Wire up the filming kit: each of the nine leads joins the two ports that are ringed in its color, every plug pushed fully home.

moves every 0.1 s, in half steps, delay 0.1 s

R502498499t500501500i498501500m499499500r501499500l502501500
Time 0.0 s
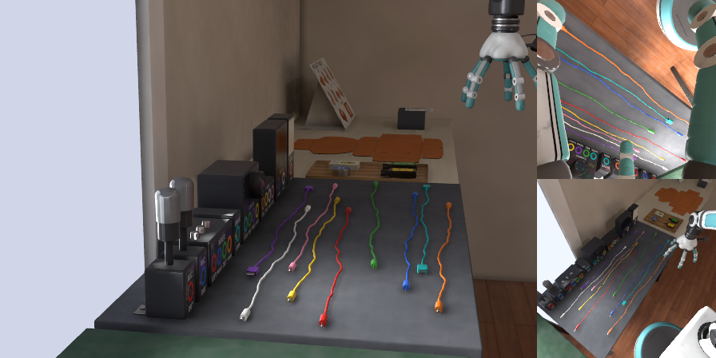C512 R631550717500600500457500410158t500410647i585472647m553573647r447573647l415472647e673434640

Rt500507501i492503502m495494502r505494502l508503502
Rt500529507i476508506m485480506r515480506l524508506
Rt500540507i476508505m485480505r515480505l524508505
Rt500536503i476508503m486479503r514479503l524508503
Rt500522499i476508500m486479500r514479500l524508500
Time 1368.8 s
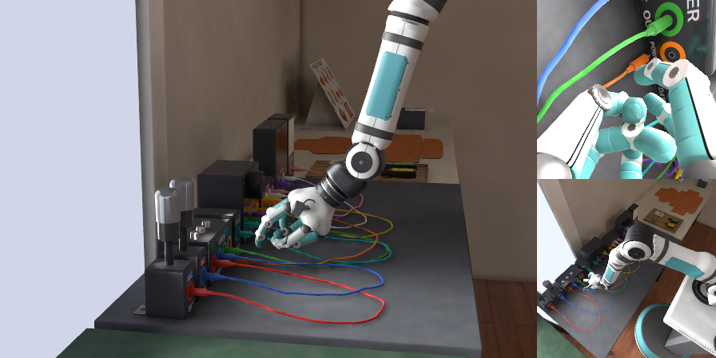C512 R503614645429569511493478597020t500511628i525492647m515521647r514490608l521508584e585476645

R502526498501496504500t500517474
R502522500t500516472
R504520501t500516473
R512512500t500516476
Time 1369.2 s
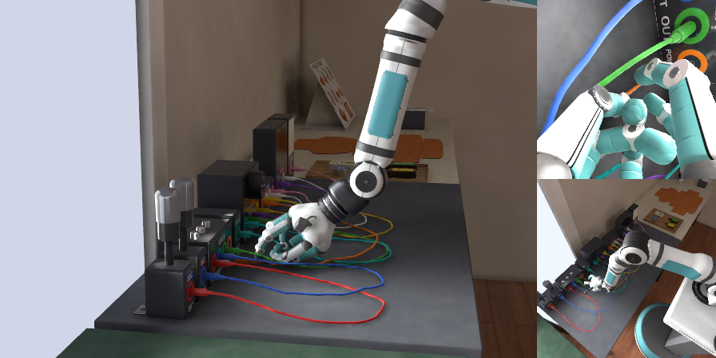C512 R503622644426567509490477597020t500512627i525492647m515521647r514491606l521508583e583484644

R520502500t500516476
R528500499500502500500
R528500499t500516475
R528500499t500516474
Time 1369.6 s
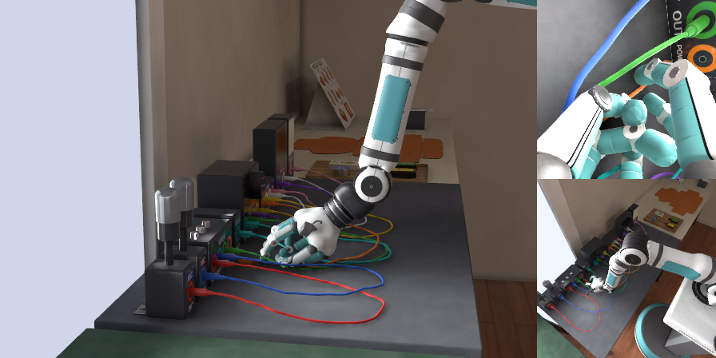C512 R506623643426567509491477597021t500512627i525492647m515521647r514491606l521508582e583483644

R528500499t500516473
R528498499
R526496497500502502500t500515476
R516486499
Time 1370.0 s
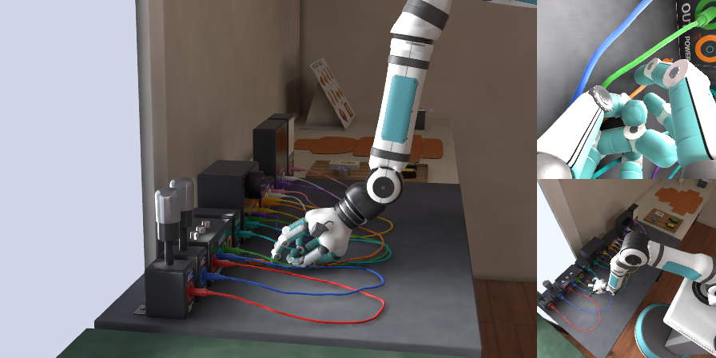C512 R511623643427567509491477597021t500513626i525492647m515521647r514491605l522508581e584482643

R506472501500500500500
R497462505499500496500t500515475
R492458510499502492500t500515474
R484460513498502490500
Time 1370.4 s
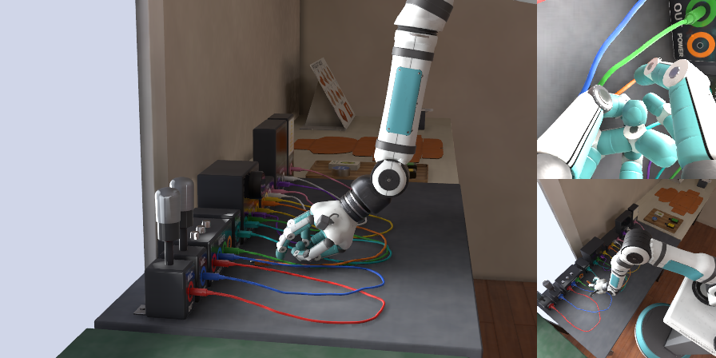C512 R513618643427568510492477597021t500513627i525492647m515521647r514491605l522508581e585477642

R482464514498502488500
R487478508499502492500t500516476
R497490505
hold
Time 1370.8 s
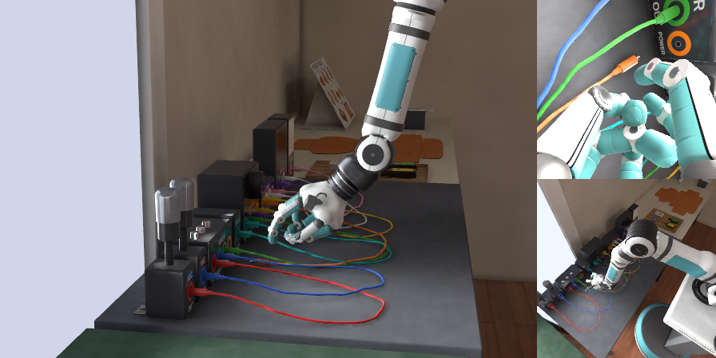C512 R510611645432573510492479597021t500512626i525492647m515521647r514490605l522508581e587470645

hold
Rt500501500r496496506
Rt500477515r495498509
Rt500480511r494498509
Rt500483506r496500509
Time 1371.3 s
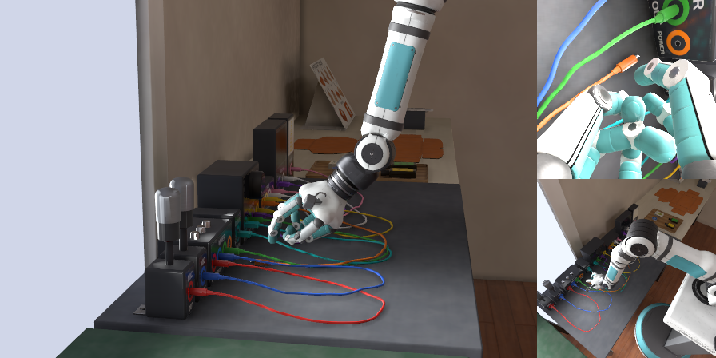C512 R510611645432573510492479597017t500507632i525492647m515521647r512489612l521508586e587470645

Rt500485503r498501508
Rt500490501r499502507
Rt500494500r499502507
Rr498502507
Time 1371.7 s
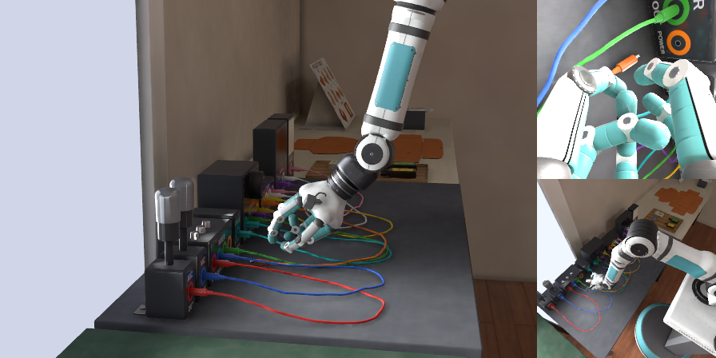C512 R510611645432573510492479597020t500484640i525492647m515521647r507490624l520506593e587470645

Rt500498502r498503507
Rt500492507
hold
hold
